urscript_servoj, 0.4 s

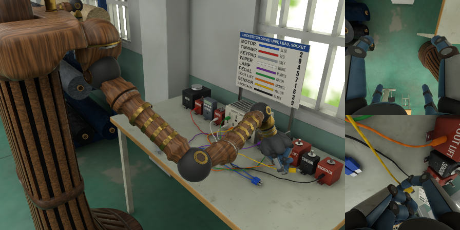R joints 81 57 -85 96 28 -91 76, 645 -689 865, 19 -46 -87, 35 -80 49, 0, tips 0 33 124, 9 0 164, -1 -29 69, -9 0 164. L joints 107 95 -77 115 100 -100 142, 400 649 1162, 0 0 -100, 67 -74 0, 195, tips 0 110 179, 110 0 179, 0 -110 179, -110 0 179. Torso joints 342. Base. Camera -351 -1149 1640, 57 69 -45, 77 -64 -2
servoj([1.4179, 0.9945, -1.4822, 1.6799, 0.4961, -1.5896, 1.3224]) # right
rq_move(255) # right
set_thumb([0.000, 0.033, 0.124]) # right
set_index([0.009, 0.000, 0.164]) # right
set_middle([-0.001, -0.029, 0.069]) # right
set_ring([-0.009, 0.000, 0.164]) # right
servoj([1.8661, 1.6581, -1.3379, 2.0099, 1.7540, -1.7385, 2.4768]) # left
rq_move(0) # left
set_thumb([0.000, 0.110, 0.179]) # left
set_index([0.110, 0.000, 0.179]) # left
set_middle([0.000, -0.110, 0.179]) # left
set_ring([-0.110, 0.000, 0.179]) # left
set_torso([0.342])
set_base([0.000, 0.000, 0.0000])

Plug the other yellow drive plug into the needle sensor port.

servoj([1.4579, 1.0444, -1.4848, 1.5689, 0.6169, -1.3950, 1.0561]) # right
set_thumb([0.000, 0.033, 0.123]) # right
set_index([-0.004, 0.000, 0.153]) # right
set_middle([0.001, -0.026, 0.059]) # right
set_ring([0.004, 0.000, 0.153]) # right
servoj([1.8661, 1.6591, -1.3366, 2.0092, 1.7553, -1.7393, 2.4765]) # left
set_torso([0.341])
set_base([0.000, 0.000, 0.0001])
